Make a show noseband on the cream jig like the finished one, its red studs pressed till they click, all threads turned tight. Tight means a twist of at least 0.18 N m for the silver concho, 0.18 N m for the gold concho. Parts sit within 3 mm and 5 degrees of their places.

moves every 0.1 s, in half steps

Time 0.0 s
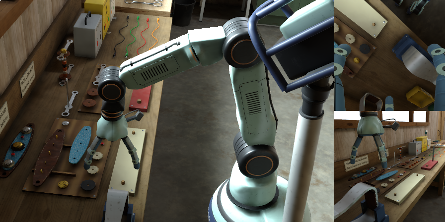C536 R474713485499600500509500400142t500418647i571541647m429541647e554615489

hold
B500498500
B500494500
B501488500
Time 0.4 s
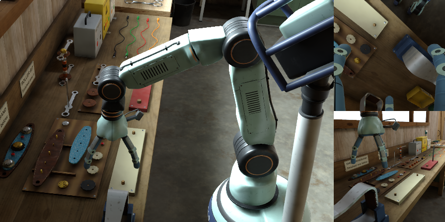C536 R474713487499600500509500400142t500418647i571541647m429541647e554615490

B502481500
B502476500
B502472499
B502468499
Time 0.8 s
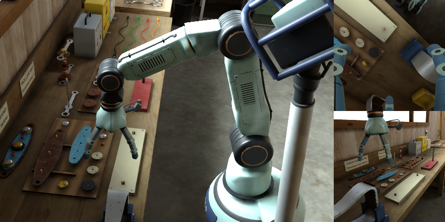C536 R472713498499600500509500400142t500418647i571541647m429541647e552615500

B503466500
B503465500
B503466499
B502467499
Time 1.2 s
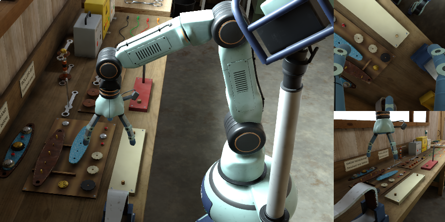C536 R469713513499600500509500400142t500418647i571541647m429541647e549615514

B502470500
B502473500
B502477500
B501483500
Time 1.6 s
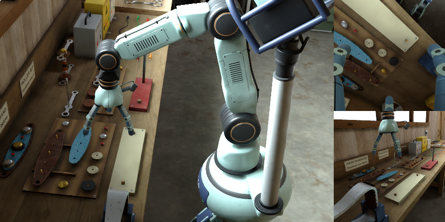C536 R468713525499600500509500400142t500418647i571541647m429541647e547615527

B501489500
hold
hold
hold
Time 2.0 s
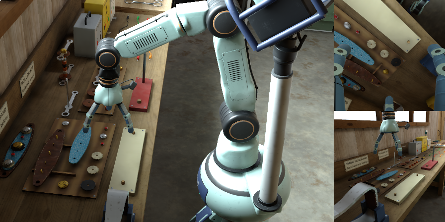C536 R467713526499600500509500400142t500418647i571541647m429541647e547615529

hold
hold
hold
hold
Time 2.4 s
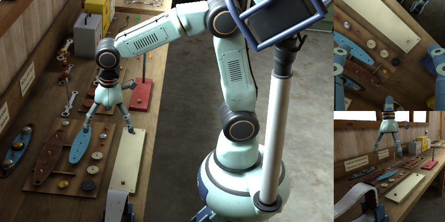C536 R467713526499600500509500400142t500418647i571541647m429541647e547615529

R489510502500508500500t500503500i497498500m503498500
R471522507500518500500t500512500i490494500m510494500
R451538512500524500500i490494500m510494500
R434552516500526500500t500510500i491495500m509495500
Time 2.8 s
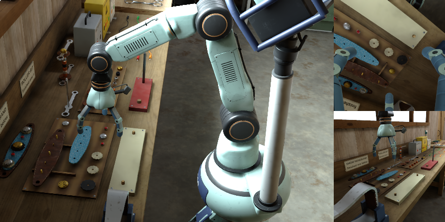C536 R460719528500600500495500400125t500429647i561535647m439535647e540618529

R420564518500526500500t500507499i497498499m503498499
R412568520500528500500t500505500i497498500m503498500
R411570522500530500500t500499500i499500500m501500500
R409572523501530503500t500506502i483491501m517491501
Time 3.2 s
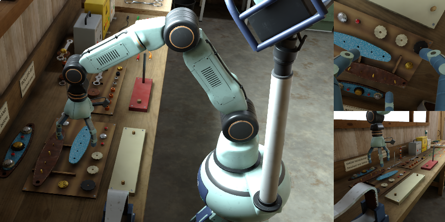C536 R440734532501600500474500404117t500433647i558533647m442533647e519629531

R408572522501528503500t500501500i498499500m502499500
R411570522501528503500t500513500i483490500m516490500
R417568519502528501500t500498499i506503499m494503499
R428562517502526501500t500497499i506503499
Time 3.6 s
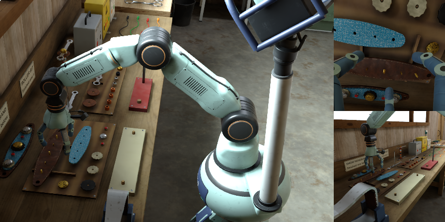C536 R422749536501600500454501411099t500440647i548528647m451528647e501647533

R449546511501524503500
R468530508501520503500
R485516504499512502500
R494506501499504502500m499501500
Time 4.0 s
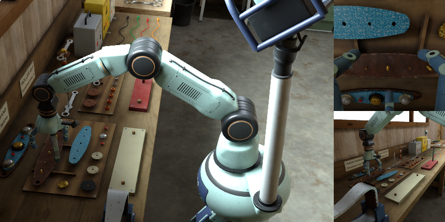C536 R416755538500600500444500417112t500435646i556532647m445532647e494656534

R500500500
hold
R500500500
R500510500
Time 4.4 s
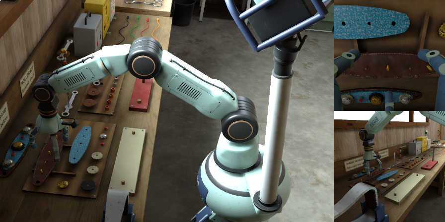C536 R415755538500600500444500417113t500435646i556532647m444532647e494656534

R500522500
R500534500
R499538502t500506500i496498500m504498500
R499532502
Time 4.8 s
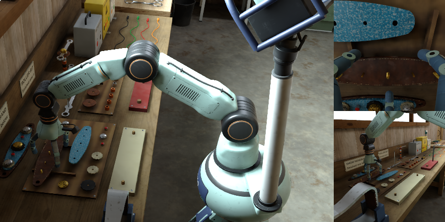C536 R415762538500600500444500417109t500438646i554531647m446531647e492659535

R500520500i496498500m504498500
R500510500i495497500m504498500
Rm504498500
Rt500501500i495497500m504498500
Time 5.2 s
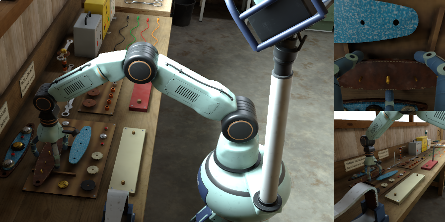C536 R415764538500600500444500417099t500441646i549528646m451529647e491660535

Rt500503500i495497500m504497500
Rt500504500m504497500
Ri499500500m500499500
Rt500503500i500501500
Rt500503500i493496500m507497500
Rt500508500i486492499m515492499
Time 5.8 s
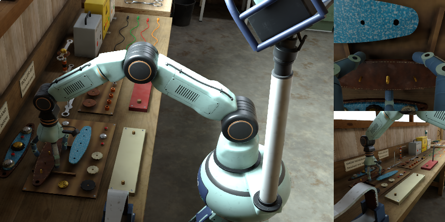C536 R415764538500600500444500417093t500445646i546526647m452528647e491660535

Rt500513500i480489498m521488498
Ri482492498
Ri484495498m521489497
Rt500509499i484497498m520490498
Ri484498498m519490498
R500498500
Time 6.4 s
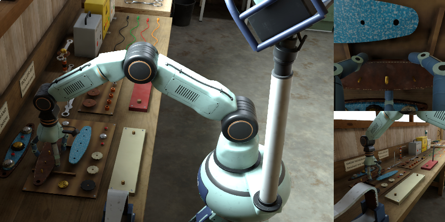C536 R415764538500600500444500417086t500449647i543522647m452527647e491660535

R500488500i483499498
R500474500
R503458499
R509444501
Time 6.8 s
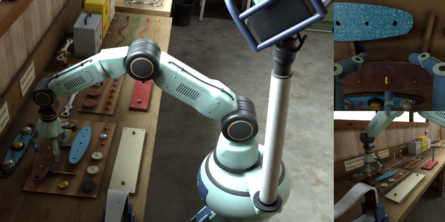C536 R416757538500600500444500417087t500450647i542523647m451527647e493658535

R528436502
R547438503
R567456504i483499498
R582482507
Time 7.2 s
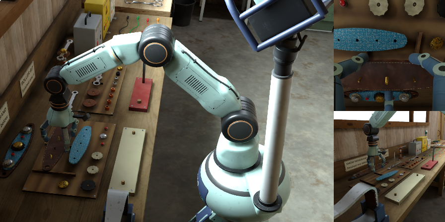C536 R427747539499600500444499417087t500450647i542524647m451527647e502645534

R589494507
R589498507
R588498506
R588498506t499506500m522491498
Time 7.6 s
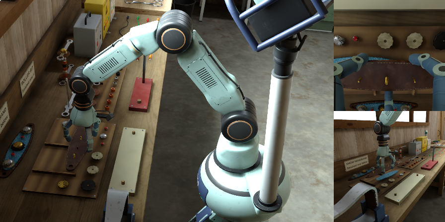C536 R447747541499600500444499417087t500450647i541524647m450527647e514633534

R589498507501500498500
R589500507
R588500506t499506499i484499498
R585500507t499506499
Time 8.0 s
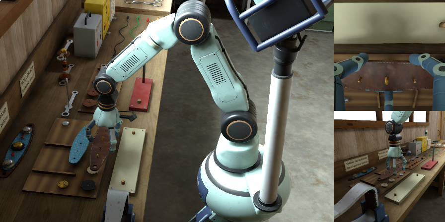C536 R466747542499600500444500417087t500450647i541524647m451527647e526624534

R575504507t499506499
R562508505t499506500
R545510504t499505500
R528508502t499505500m522491498
